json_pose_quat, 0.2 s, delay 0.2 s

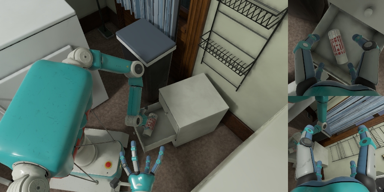R 436 -118 703, -13 99 -7, 94 14 29, 126, tips 0 -73 123, 72 0 123, 0 72 123, -72 0 123. L 383 255 167, 26 47 -84, 91 18 38, 104, tips 0 59 123, 58 0 123, 0 -59 123, -59 0 123. Camera 500 -302 1369, -11 52 -85, 99 13 -5
{"right": {"position": [0.436, -0.118, 0.703], "rotation": [0.440, -0.395, -0.615, -0.522], "gripper": 0.126, "thumb": [0.000, -0.073, 0.123], "index": [0.072, 0.000, 0.123], "middle": [0.000, 0.072, 0.123], "ring": [-0.072, 0.000, 0.123]}, "left": {"position": [0.383, 0.255, 0.167], "rotation": [0.038, -0.577, -0.766, -0.279], "gripper": 0.104, "thumb": [0.000, 0.059, 0.123], "index": [0.058, 0.000, 0.123], "middle": [0.000, -0.059, 0.123], "ring": [-0.059, 0.000, 0.123]}}

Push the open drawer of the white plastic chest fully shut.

{"left": {"position": [0.341, 0.220, 0.163], "rotation": [-0.001, -0.687, -0.666, -0.291], "thumb": [0.000, 0.058, 0.123], "index": [0.059, 0.000, 0.123]}}
